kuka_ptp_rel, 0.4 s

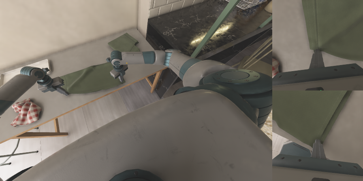R joints 51 29 -72 106 -125 94 -130, 530 -108 16, 4 1 -100, 34 -94 0, 0. L joints 60 45 -76 86 71 -83 40, 617 333 17, -5 0 -100, -1 -100 0, 0. Torso joints 693. Base. Head -28 65. Camera 108 -27 686, 37 -20 -91, -46 -89 0

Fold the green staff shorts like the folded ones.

R: PTP_REL {A1 2.10, A2 -0.45, A3 1.49, A4 2.65, A5 2.53, A6 3.69, A7 4.27}
R: GRIP(18.0)
L: PTP_REL {A1 1.22, A2 3.88, A3 1.38, A4 6.77, A5 -0.24, A6 -1.21, A7 2.54}
L: GRIP(18.0)
